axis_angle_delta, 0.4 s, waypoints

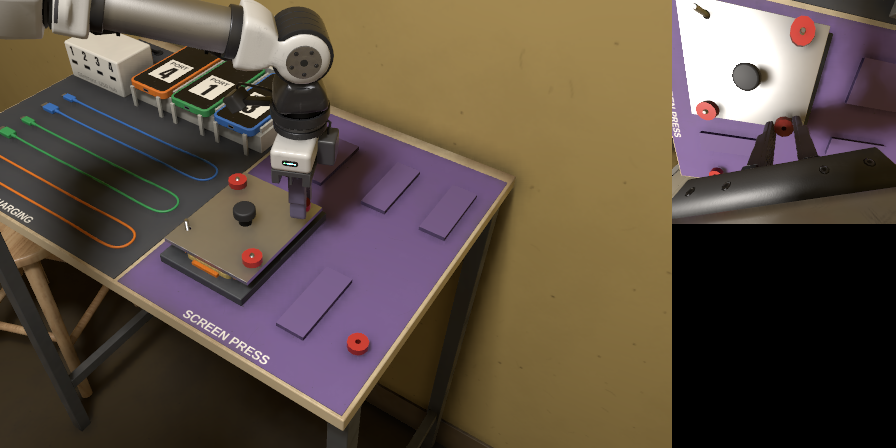R 749 -31 913, 0 1 -100, 94 33 1, 25. Base. Camera 217 -361 1471, 64 33 -69, 48 -87 3

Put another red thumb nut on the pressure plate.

position: 0.0 0.0 -1.0; gripper: 1.5
base: 0.0 0.0 0.0
